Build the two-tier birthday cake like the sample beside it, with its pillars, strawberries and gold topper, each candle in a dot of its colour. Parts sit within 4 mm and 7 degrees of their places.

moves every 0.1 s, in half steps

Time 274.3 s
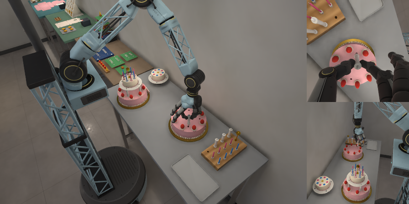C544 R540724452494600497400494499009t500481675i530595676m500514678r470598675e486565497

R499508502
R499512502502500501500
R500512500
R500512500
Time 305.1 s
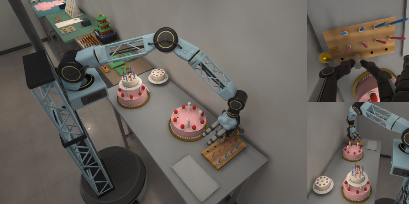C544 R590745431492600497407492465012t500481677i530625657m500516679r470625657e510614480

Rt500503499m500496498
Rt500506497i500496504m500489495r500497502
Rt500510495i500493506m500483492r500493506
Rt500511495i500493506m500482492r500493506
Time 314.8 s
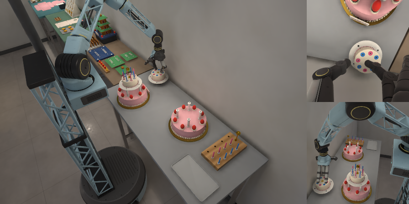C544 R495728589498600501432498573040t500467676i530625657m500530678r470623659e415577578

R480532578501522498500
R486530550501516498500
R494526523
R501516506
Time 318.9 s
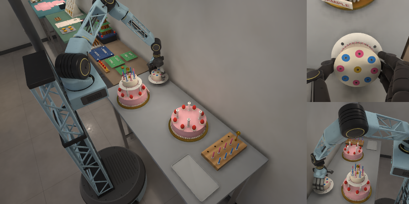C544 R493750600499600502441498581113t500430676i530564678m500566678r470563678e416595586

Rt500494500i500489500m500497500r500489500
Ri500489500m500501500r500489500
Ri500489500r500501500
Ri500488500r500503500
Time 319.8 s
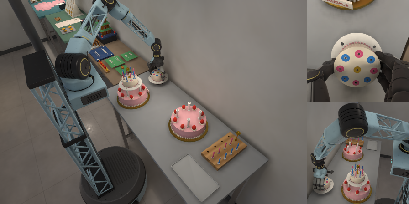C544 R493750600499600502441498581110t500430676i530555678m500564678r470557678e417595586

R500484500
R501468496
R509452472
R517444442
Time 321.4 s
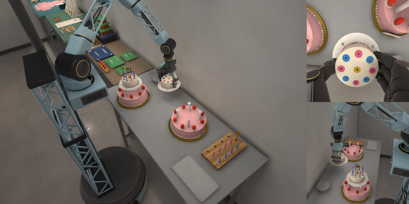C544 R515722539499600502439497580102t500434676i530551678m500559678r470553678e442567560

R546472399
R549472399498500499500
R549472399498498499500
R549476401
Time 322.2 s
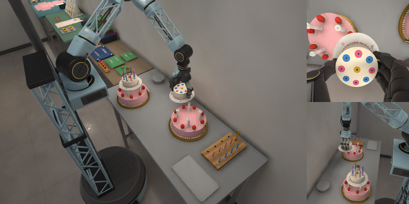C544 R535713499499600502439498579100t500435676i530550678m500558678r470552678e463566542

R556484402498498499500
R554490405
R548496419t500511500i500492499m500496500r500492500
R538502438
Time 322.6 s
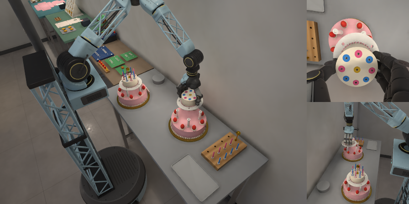C544 R545712480499600501438498578099t500435676i530549678m500558678r470551678e474570532

R525506461
R512510479e519508479
hold
R501500498
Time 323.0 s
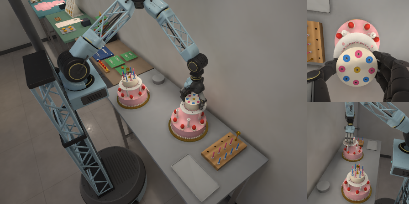C544 R549714475499600501438498578098t500436676i530549678m500557678r470550678e478572528

hold
hold
hold
hold
hold
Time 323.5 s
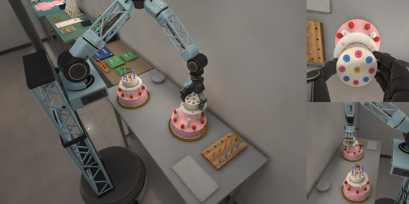C544 R549714475499600501438499578097t500437675i530548677m500556678r470550678e478572528

R489498494502500501500
R481498488503500500500
R476500482503500500500
R476502482503500500500
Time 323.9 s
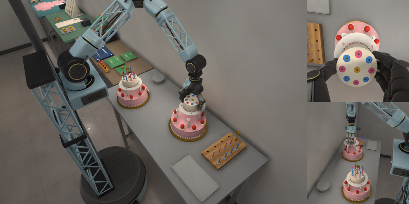C544 R546714473499600502438498578096t500437675i530548677m500556678r470550678e478570526

R480508484503500500500
R483508486503500500500
R486510489503500500500
R492508494
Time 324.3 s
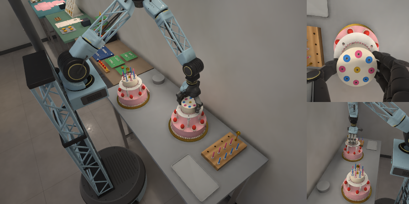C544 R543716470499600504438496578096t500437675i530548677m500556678r470550678e479569524

R495510496
R498508499
R498504499
R500500500
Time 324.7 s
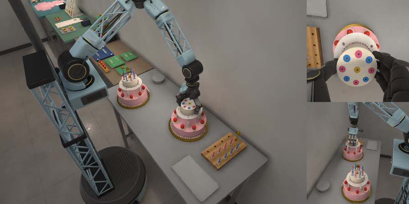C544 R542718469499600505438496578096t500437676i530548677m500556678r470550678e480570523

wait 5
R500502500t500504500i500497500m500499500r500497500
Rt500499500i500500501m500501500r500500501
Ri500501500r500501500
Rt500499500m500501500
Rt500499500i500501500m500501500r500501500
Rt500499500i500501500m500502500r500501500
Rt500495500i500506500m500505500r500506500
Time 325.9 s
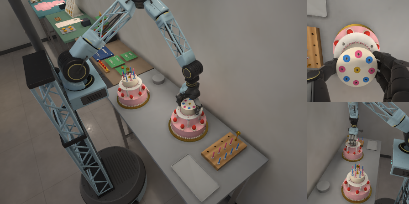C544 R542719469499600505438496578100t500435675i530550678m500558678r470552678e480570523

Rt500492500i500513500m500508500r500512500
Rt500491500i500517500m500510500r500515500
Rt500491500i500516500m500511500r500514500
Rt500490500i500513500m500511500r500513500
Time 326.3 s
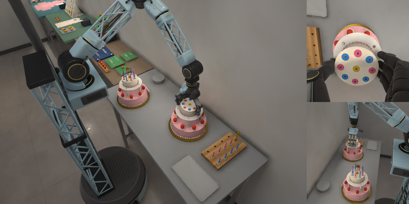C544 R542719469499600505438496578120t500426675i530566678m500568678r470566678e480570523

Ri500508500m500507500
Rt500495500m500503500
Rt500500501
Rt500503501
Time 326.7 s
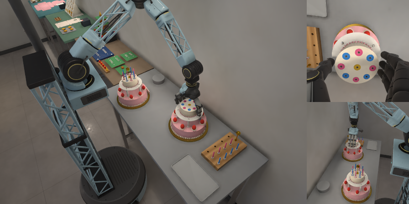C544 R542719469499600505438496578133t500419676i530574678m500575678r470575679e480570523

Rt500504500
hold
hold
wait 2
R498484499
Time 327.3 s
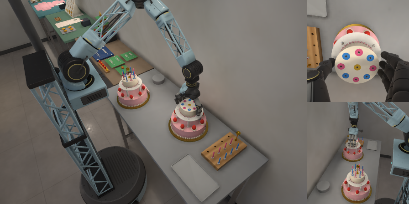C544 R542719469499600505438496578129t500423676i530574678m500575678r470575679e480570523

R498470499
R500454500
R500450500
R502458501
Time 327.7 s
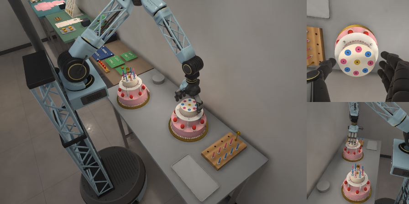C544 R542711469500600505438496578129t500423676i530574678m500575678r470575679e477566523

R500472500
R500486500
hold
hold
hold
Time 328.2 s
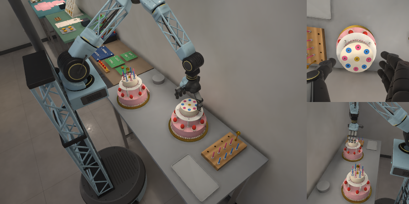C544 R542707469499600505438496578129t500423676i530574678m500575678r470575679e475564524

Rt500499500i500503500r500503499
Rt500495501i500515497m500505500r500513497
Rt500493502i500534490m500510500r500531491
Rt500488501i500536487m500513500r500541484
Rt500493501i500533482m500510500r500531484
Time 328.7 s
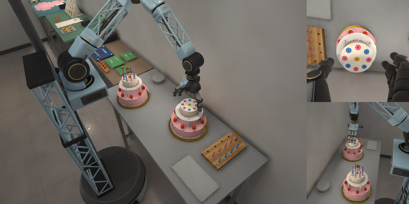C544 R542707469499600505438496578147t500415677i530605670m500585678r470605670e475564524

Rt500494499i500519487r500516489
Rt500496499r500509493
Ri500504497
hold
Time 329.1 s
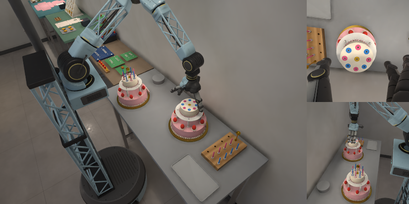C544 R542707469499600505438496578152t500408676i530624657m500590678r470624657e475564524

R504494495t500504500m500497500
R511484489500498500500t500507500m500493500
R531480473502492501500t500510500m500491500
R558486452502488501500t500510499m500490499
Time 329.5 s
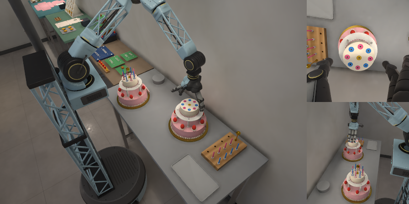C544 R545705467499600505436496577145t500415677i530625657m500583679r470625657e476564522

R580498433500484503500t500509499m500490499
R589508425500482503500t500507499m500490499
R588514427502482501500t500506500m500490500
R586518425500482500500t500506500m500490500
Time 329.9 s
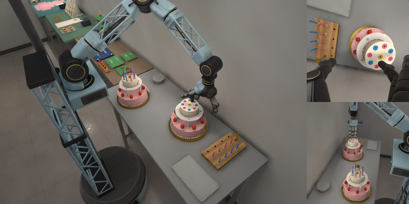C544 R559705455496600505429494570124t500424676i530625657m500571678r470625657e488574511

R588522427500482500500t500507500m500489500
R588526427500482500500t500508499m500489500
R587530428501482498500t500508499m500489500
R585534427501482498500t500508500m500489500
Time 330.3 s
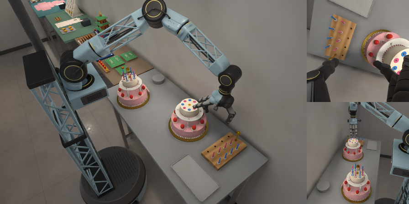C544 R579710439494600505419492559100t500433676i530624657m500557678r470625657e500589497

R585536430501482498500t500508500m500488500e545580410
R585540430500482500500t500509500m500488500e540588404
R580544433500484497500t500509500m500488500
R572548440500486497500t500509500m500489500
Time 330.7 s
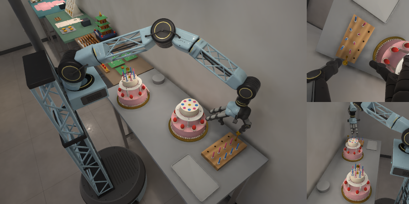C544 R595718425492600504413491548077t500442676i530624657m500542678r470625657e509607478

R565550446500488497500t500509500m500489500
R550552458501490498500t500510500m500488500
R536552470501492498500t500511500m500488500
R521542486t500512500m500489500
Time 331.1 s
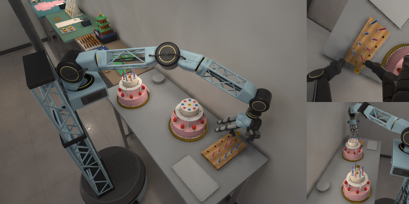C544 R606729415491600504409490541052t500453676i530624657m500528678r470625657e512627461

R510528497t500512500m500495500
Rt500512500m500495500
Rt500512500
Rt500512500
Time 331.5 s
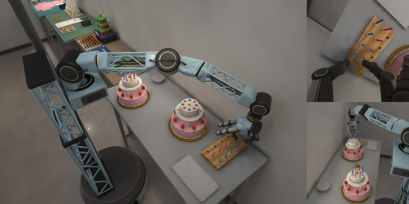C544 R607732415492600504409491541034t500465676i530624657m500522678r470625657e512631459

R500500500t500502500
Rt500502499i500498502m500494498r500499501
Rt500502500i500500499m500499500r500500499
Rt500505500m500501500
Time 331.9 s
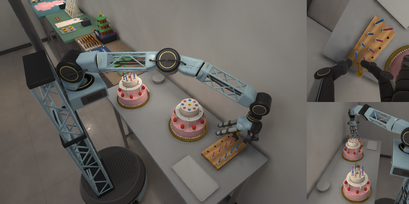C544 R607732415492600504409491541022t500472676i530624658m500517677r470624658e512631459

Ri500501499r500501499
Rt500502500
R500508500t500502499i500503497m500496499r500503497
R500520497t500502500i500503497m500500501r500503497
